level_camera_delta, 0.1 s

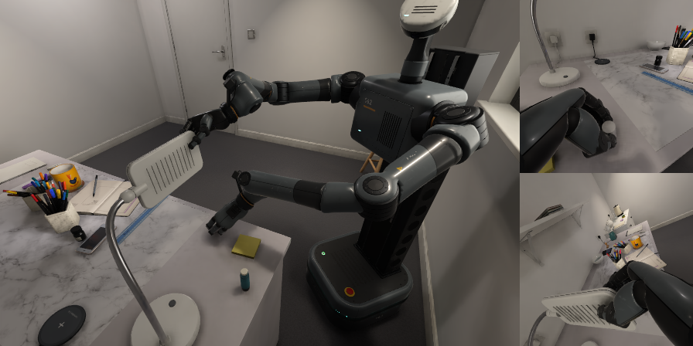R -201 296 587, -33 41 -85, -89 16 43, 9, tips 16 33 123, 25 59 125, 6 60 125, -14 61 121. L -167 621 599, -47 83 30, 54 1 84, 17, tips 17 -30 123, 25 -65 124, 6 -63 125, -13 -40 63. Camera 647, -1 56 83, 100 2 0

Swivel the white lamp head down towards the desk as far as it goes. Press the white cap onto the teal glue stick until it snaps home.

R497501501494499487491t505529487i498482492m500490495r500497499 L500499499500500500485t502479493i499512497m500511495r500500498
